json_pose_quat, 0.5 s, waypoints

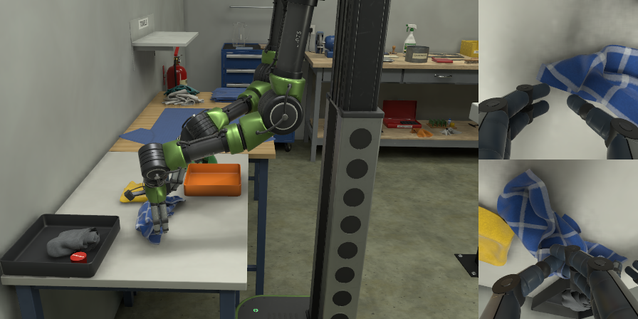R 451 44 87, 33 19 -93, -60 80 -5, 0, tips 0 -3 144, 12 -1 146, -12 3 147. L 449 201 42, -5 1 -100, 29 -96 -3, 20, tips 0 19 145, 12 -18 146, -12 -18 146. Base. Camera 221 1305 686, 0 -93 -37, -100 -1 1
{"right": {"position": [0.451, 0.044, 0.087], "rotation": [0.188, -0.317, 0.929, 0.036], "gripper": 0.000, "thumb": [0.000, -0.003, 0.144], "index": [0.012, -0.001, 0.146], "middle": [-0.012, 0.003, 0.147]}, "left": {"position": [0.449, 0.201, 0.042], "rotation": [0.010, -0.988, -0.149, 0.026], "gripper": 0.020, "thumb": [0.000, 0.019, 0.145], "index": [0.012, -0.018, 0.146], "middle": [-0.012, -0.018, 0.146]}, "base": [0.000, 0.000, 0.000]}

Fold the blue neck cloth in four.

{"right": {"thumb": [0.000, 0.015, 0.133], "index": [0.012, -0.016, 0.137], "middle": [-0.012, -0.016, 0.137]}, "left": {"position": [0.453, 0.202, 0.022], "rotation": [0.010, -0.987, -0.155, 0.027], "gripper": 0.022, "thumb": [0.000, 0.020, 0.146], "index": [0.012, -0.019, 0.147], "middle": [-0.012, -0.019, 0.147]}}
